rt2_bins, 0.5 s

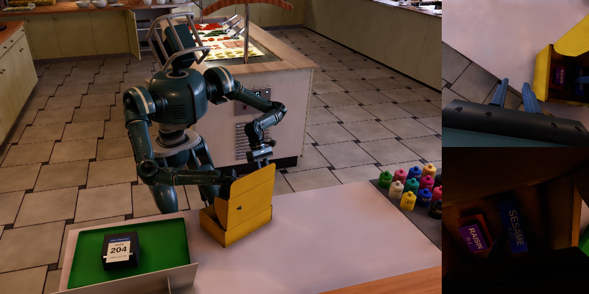R 521 -106 800, 0 -2 -100, 1 -100 2, 35. L 465 147 880, 50 -8 -86, -4 -100 7, 30. Base. Camera 1406 -795 1790, -69 52 -50, 61 79 -2

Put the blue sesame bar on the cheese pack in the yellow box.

0 128 128 123 128 128 128 180 128 126 128 128 126 128 186 128 128 128
